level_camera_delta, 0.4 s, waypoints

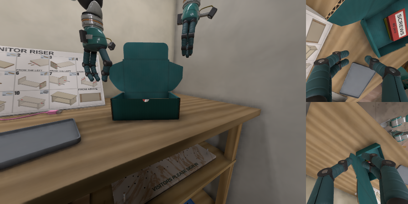R 135 -99 433, -1 100 0, -36 -1 -93, 21, tips 0 -19 145, 12 19 147, -12 18 146. L -191 -5 373, 0 100 2, 87 1 -48, 38, tips 0 27 146, 12 -27 147, -12 -27 146. Base. Head -3 13. Camera 135, 0 23 97, 100 0 0

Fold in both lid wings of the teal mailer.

R480503522500468504499t500500500i500500500m500500500 L501470508499533500485t500492499i500507499m500506500 B500500500
